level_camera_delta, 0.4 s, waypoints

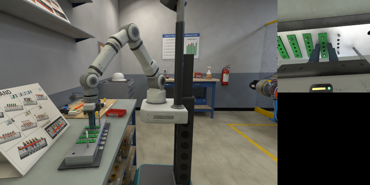R -236 287 693, 0 100 -1, -9 1 100, 21. Base. Camera 347, 0 18 98, 100 2 0

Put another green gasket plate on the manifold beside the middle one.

R500510500500500500489 B500500500
